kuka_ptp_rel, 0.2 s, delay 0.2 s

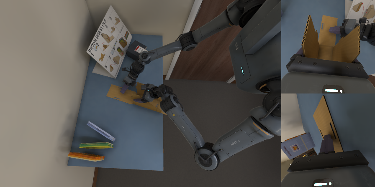R joints 33 2 -24 44 -36 -17 -89, 655 9 836, 49 62 -61, -35 -50 -79, 0. L joints 33 34 -63 106 -20 -59 -105, 538 63 944, 67 -20 -72, -28 -96 0, 88. Torso joints 519. Base. Camera 529 421 1828, 0 -38 -93, -100 -5 2

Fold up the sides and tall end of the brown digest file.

R: PTP_REL {A1 -0.92, A2 0.74, A3 0.23, A4 2.47, A5 -0.35, A6 -1.05, A7 0.81}
L: PTP_REL {A1 -0.03, A2 -0.03, A3 -0.12, A4 0.10, A5 0.16, A6 -0.12, A7 -0.04}
L: GRIP(87.5)
